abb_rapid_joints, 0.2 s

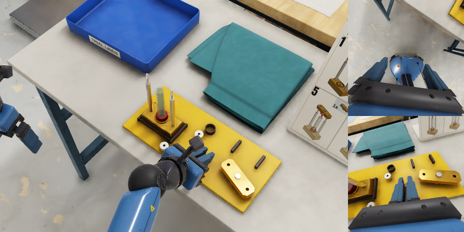R joints -2 -3 86 -36 -38 -133, 572 -282 46, 73 -34 -59, -43 -90 0, 11. L joints -12 2 112 5 -108 -172, 443 121 131, 8 -9 -99, -11 -99 9, 94. Torso joints 806. Base. Camera 108 -373 912, 53 19 -83, 31 -95 -2
T_ROB_R: MoveAbsJ [-1.8,-2.8,85.5,-36.4,-38.0,-133.0], vmax, fine, tool0;
T_ROB_R: g_MoveTo 10.6;
T_ROB_L: MoveAbsJ [-12.1,1.8,112.1,4.6,-108.3,-172.3], vmax, fine, tool0;
T_ROB_L: g_MoveTo 94.0;
Set_torso [806.0];
Set_base [0.0,0.0,0.0];

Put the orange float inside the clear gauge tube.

T_ROB_R: MoveAbsJ [-4.1,-3.3,90.9,-34.8,-43.1,-134.9], vmax, fine, tool0;
T_ROB_R: g_MoveTo 0.3;
T_ROB_L: MoveAbsJ [-12.0,1.8,112.1,4.6,-108.3,-172.4], vmax, fine, tool0;
Set_base [-0.1,0.0,0.0];
